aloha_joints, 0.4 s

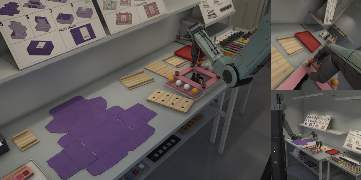R joints 63 20 88 -29 -83 49, 278 -574 892, 0 0 -100, -42 -91 0, 41, tips 19 26 148, 31 85 150, 8 86 149, -13 49 80. Torso joints 709. Base. Camera 459 813 1623, 11 -82 -57, -99 -12 -2
[1.097, 0.345, 1.532, -0.498, -1.457, 0.851, 0.35, 0.019, 0.026, 0.148, 0.031, 0.085, 0.150, 0.008, 0.086, 0.149, -0.013, 0.049, 0.080, 0.709, 0.000, 0.000, 0.000]

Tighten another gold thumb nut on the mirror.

[1.191, 0.234, 1.693, -0.301, -1.355, 0.485, 0.35, 0.019, 0.025, 0.149, 0.031, 0.085, 0.150, 0.008, 0.086, 0.149, -0.013, 0.049, 0.079, 0.709, 0.000, 0.000, 0.000]
